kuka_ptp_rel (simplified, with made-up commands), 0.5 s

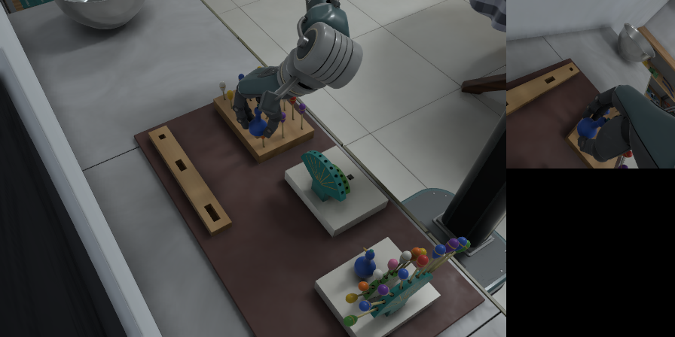R joints 87 32 -87 89 55 -113 122, 606 -170 994, 2 -1 -100, 31 -95 1, 26, tips 15 26 124, 24 66 126, 6 67 125, -10 43 56, -22 42 51. Torso joints 701. Base. Camera 905 301 1585, -32 -52 -79, -85 53 0

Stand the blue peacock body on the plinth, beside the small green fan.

PTP_REL {A1 13.01, A2 -7.96, A3 -13.72, A4 11.48, A5 20.21, A6 0.55, A7 22.03}
GRIP(10.8)
SET_torso({t1 -3.5})
